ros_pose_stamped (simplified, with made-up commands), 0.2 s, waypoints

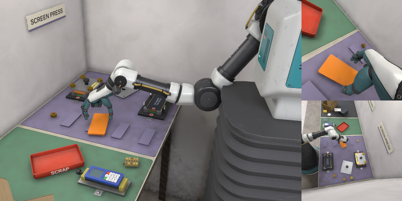R 596 -174 41, 0 0 -100, 100 9 0, 79, tips 15 0 124, 23 94 125, 6 94 125, -10 40 67, -21 39 60. Base. Camera 300 776 687, 8 -86 -50, -99 -12 4
pose: {position: {x: 0.5961, y: -0.1741, z: 0.0410}, orientation: {x: 0.673, y: 0.739, z: 0.000, w: 0.002}}
gripper: {position: 0.0794}
thumb: {thumb_x: 0.0149, thumb_y: -0.0001, thumb_z: 0.1241}
index: {index_x: 0.0235, index_y: 0.0944, index_z: 0.1254}
middle: {middle_x: 0.0065, middle_y: 0.0942, middle_z: 0.1251}
ring: {ring_x: -0.0098, ring_y: 0.0400, ring_z: 0.0665}
little: {little_x: -0.0212, little_y: 0.0389, little_z: 0.0598}
base: {forward: 0.0000, left: 0.0000, turn_left: 0.000}

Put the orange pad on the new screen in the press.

pose: {position: {x: 0.5963, y: -0.1737, z: 0.0370}, orientation: {x: 0.673, y: 0.739, z: 0.000, w: 0.002}}
gripper: {position: 0.0796}
thumb: {thumb_x: 0.0150, thumb_y: -0.0004, thumb_z: 0.1241}
index: {index_x: 0.0234, index_y: 0.0945, index_z: 0.1247}
middle: {middle_x: 0.0065, middle_y: 0.0944, middle_z: 0.1251}
little: {little_x: -0.0210, little_y: 0.0389, little_z: 0.0600}
